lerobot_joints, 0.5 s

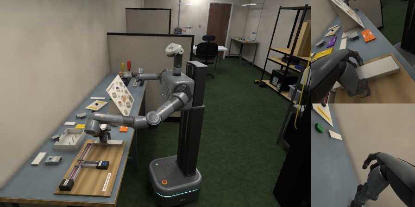R joints -56 55 44 115 37 -21 3, 358 -706 951, 34 -58 -74, 92 4 39, 30, tips 18 14 108, 27 78 109, 6 44 75, -13 40 67. L joints 58 37 -33 54 94 -105 -71, 602 227 843, -26 9 -96, 17 98 4, 20, tips 17 -21 107, 26 -71 108, 6 -45 63, -14 -43 56. Torso joints 582. Base. Camera 628 1316 1626, -27 -86 -42, -96 29 2
{"right_j1.pos": -56.1, "right_j2.pos": 55.0, "right_j3.pos": 43.6, "right_j4.pos": 115.5, "right_j5.pos": 36.8, "right_j6.pos": -21.3, "right_j7.pos": 2.6, "right_grip.pos": 31, "right_thumb_x.pos": 17.6, "right_thumb_y.pos": 14.4, "right_thumb_z.pos": 108.5, "right_index_x.pos": 26.9, "right_index_y.pos": 78.3, "right_index_z.pos": 109.2, "right_middle_x.pos": 5.6, "right_middle_y.pos": 43.8, "right_middle_z.pos": 75.1, "right_ring_x.pos": -13.1, "right_ring_y.pos": 40.3, "right_ring_z.pos": 66.8, "left_j1.pos": 58.0, "left_j2.pos": 37.0, "left_j3.pos": -33.5, "left_j4.pos": 54.4, "left_j5.pos": 93.5, "left_j6.pos": -104.7, "left_j7.pos": -70.8, "left_grip.pos": 21, "left_thumb_x.pos": 17.4, "left_thumb_y.pos": -21.3, "left_thumb_z.pos": 106.7, "left_index_x.pos": 26.2, "left_index_y.pos": -71.4, "left_index_z.pos": 108.0, "left_middle_x.pos": 5.6, "left_middle_y.pos": -44.9, "left_middle_z.pos": 62.8, "left_ring_x.pos": -13.6, "left_ring_y.pos": -43.1, "left_ring_z.pos": 55.7, "t1.pos": 581.5, "forward.pos": 0.0, "left.pos": 0.0, "turn_left.pos": 0.0}

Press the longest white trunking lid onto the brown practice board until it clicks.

{"right_j1.pos": -55.6, "right_j2.pos": 55.5, "right_j3.pos": 43.4, "right_j4.pos": 115.4, "right_j5.pos": 36.5, "right_j6.pos": -22.0, "right_j7.pos": 2.8, "right_grip.pos": 32, "right_thumb_x.pos": 17.7, "right_thumb_y.pos": 13.6, "right_thumb_z.pos": 108.6, "right_index_x.pos": 27.2, "right_index_y.pos": 78.1, "right_index_z.pos": 109.0, "right_middle_x.pos": 5.6, "right_middle_y.pos": 43.8, "right_middle_z.pos": 75.4, "right_ring_x.pos": -13.1, "right_ring_y.pos": 40.2, "right_ring_z.pos": 67.2, "left_j1.pos": 58.5, "left_j2.pos": 36.2, "left_j3.pos": -33.4, "left_j4.pos": 52.4, "left_j5.pos": 93.0, "left_j6.pos": -104.3, "left_j7.pos": -72.3, "left_grip.pos": 5, "left_thumb_x.pos": 19.3, "left_thumb_y.pos": -44.2, "left_thumb_z.pos": 99.8, "left_index_x.pos": 24.2, "left_index_y.pos": -51.4, "left_index_z.pos": 99.0, "left_middle_x.pos": 5.6, "left_middle_y.pos": -44.8, "left_middle_z.pos": 62.2, "left_ring_x.pos": -13.4, "left_ring_y.pos": -43.2, "left_ring_z.pos": 55.8, "t1.pos": 580.3, "forward.pos": 0.0, "left.pos": 0.0, "turn_left.pos": 0.0}
